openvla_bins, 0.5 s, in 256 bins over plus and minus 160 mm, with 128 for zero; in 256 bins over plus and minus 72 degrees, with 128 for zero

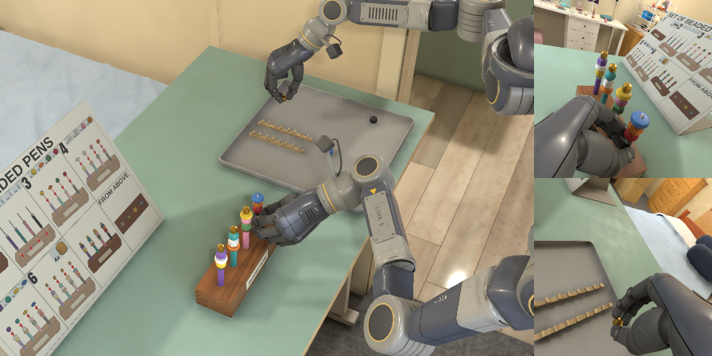R 41 -192 1665, 0 72 70, -98 12 -13, 5, tips 15 37 124, 24 58 125, 7 56 125, -10 41 60, -21 40 55. L -16 75 1391, -69 11 72, 53 -59 60, 5, tips 15 -37 124, 21 -56 125, 4 -58 125, -12 -52 122, -27 -53 109. Base. Camera 1111, 0 -72 -70

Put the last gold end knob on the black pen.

116 160 58 128 102 103 0 128 128 128 128 128 128 128 128 128 128 128 128 128 128 128 128 128 128 128 128 128 0 128 128 128 128 128 128 128 128 128 128 128 128 128 128 128 128 128 128
